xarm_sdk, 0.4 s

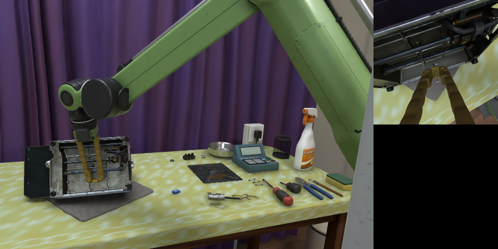R 641 483 91, 12 -16 -98, -28 -95 13, 14. Camera -254 566 461, 90 -37 -22, -37 -93 6
arm.set_servo_cartesian([640.8, 483.2, 90.9, 172.7, -9.0, -15.2])
arm.set_gripper_position(127)

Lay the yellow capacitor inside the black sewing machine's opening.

arm.set_servo_cartesian([649.8, 478.6, 65.6, 172.6, -8.8, -15.4])
arm.set_gripper_position(0)
